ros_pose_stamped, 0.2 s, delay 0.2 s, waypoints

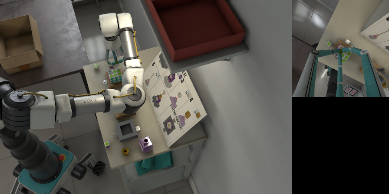R 559 -207 121, 5 0 -100, -66 -75 -4, 12, tips 0 -10 198, 12 5 199, -14 6 199. Camera -162 -789 1389, 42 24 -87, 48 -87 -1
pose: {position: {x: 0.5592, y: -0.2065, z: 0.1212}, orientation: {x: -0.935, y: 0.353, z: -0.025, w: 0.010}}
gripper: {position: 0.0123}
thumb: {thumb_x: 0.0000, thumb_y: -0.0095, thumb_z: 0.1979}
index: {index_x: 0.0121, index_y: 0.0048, index_z: 0.1994}
middle: {middle_x: -0.0137, middle_y: 0.0061, middle_z: 0.1990}

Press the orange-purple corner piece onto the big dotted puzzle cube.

pose: {position: {x: 0.5589, y: -0.2062, z: 0.1103}, orientation: {x: -0.931, y: 0.365, z: -0.003, w: 0.000}}
gripper: {position: 0.0000}
thumb: {thumb_x: 0.0000, thumb_y: -0.0060, thumb_z: 0.1968}
index: {index_x: 0.0012, index_y: 0.0009, index_z: 0.1959}
middle: {middle_x: -0.0028, middle_y: 0.0022, middle_z: 0.1956}
